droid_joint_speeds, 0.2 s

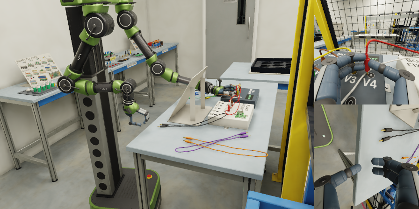R joints -1 -43 135 0 -99 2, 256 -219 896, 54 0 -84, 84 -1 54, 21, tips 0 -20 130, 12 18 131, -12 18 130. L joints 5 23 48 101 -47 -25, 795 190 957, 100 -2 -2, -2 -99 -12, 4, tips 0 11 127, 12 -10 130, -12 -9 130. Torso joints 704. Base. Camera 629 -1438 1505, -21 91 -36, 98 20 -7

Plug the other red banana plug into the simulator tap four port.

[0.01, -0.01, 0.00, 0.00, 0.01, -0.01, 0.83, 0.000, 0.000, 0.000, 0.000, 0.000, 0.000, 0.000, 0.000, 0.000, -0.09, -0.02, 0.06, 0.01, 0.09, 0.03, 1.00, 0.000, 0.000, 0.000, 0.000, 0.000, 0.000, 0.000, 0.000, 0.000, 0.000, 0.000, 0.000, 0.00]
